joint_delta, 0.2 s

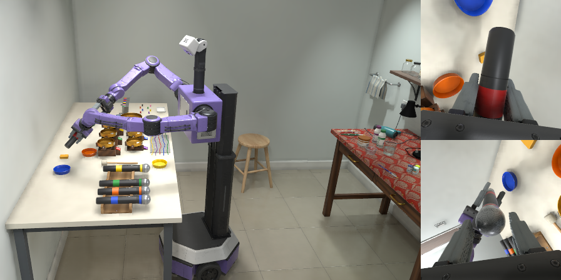R joints 136 45 40 109 97 9 108, 618 -114 249, 65 59 -48, -40 -28 -87, 56. L joints 89 8 90 47 82 57 83, 732 -30 156, 44 -49 -75, 73 -30 62, 38. Torso joints 707. Base. Camera 678 2041 1025, -30 -87 -39, -95 31 6

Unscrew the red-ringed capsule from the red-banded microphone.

R481437483461484450571500 L501502500504500501502462 B500500500
